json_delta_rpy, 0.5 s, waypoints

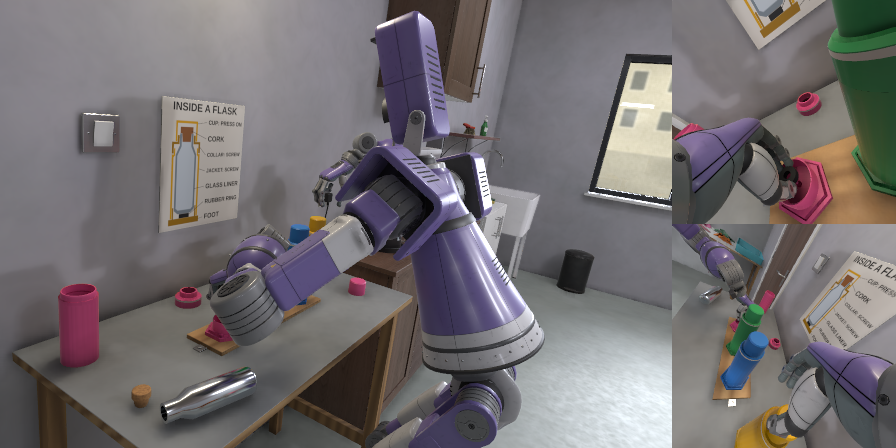R 446 -240 296, 0 0 -100, 54 84 0, 47, tips 15 16 124, 24 78 125, 6 78 125, -10 41 66. L 444 199 75, 0 0 -100, -97 -26 0, 17, tips 14 -28 124, 24 -61 125, 6 -60 125, -11 -43 56. Base. Camera -240 931 571, 47 -85 -24, -85 -51 13

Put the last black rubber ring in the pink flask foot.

{"right": {"position": {"x": 0.0, "y": -0.1, "z": 0.0}, "thumb": {"thumb_x": 0.1, "thumb_y": -0.2, "thumb_z": 0.0}, "index": {"index_x": 0.0, "index_y": 0.2, "index_z": 0.0}, "middle": {"middle_x": 0.2, "middle_y": -0.7, "middle_z": 0.0}, "ring": {"ring_x": 0.0, "ring_y": 0.1, "ring_z": -0.5}}, "left": {"position": {"x": 0.0, "y": 1.0, "z": -18.3}, "grip": 0.03, "thumb": {"thumb_x": 1.1, "thumb_y": -12.4, "thumb_z": -3.0}, "index": {"index_x": -1.0, "index_y": 6.2, "index_z": -2.0}, "middle": {"middle_x": -0.2, "middle_y": 5.5, "middle_z": -2.1}, "ring": {"ring_x": 0.0, "ring_y": 0.0, "ring_z": -0.1}}, "base": {"forward": 0.0, "left": -0.1, "turn_left": 0.0}}
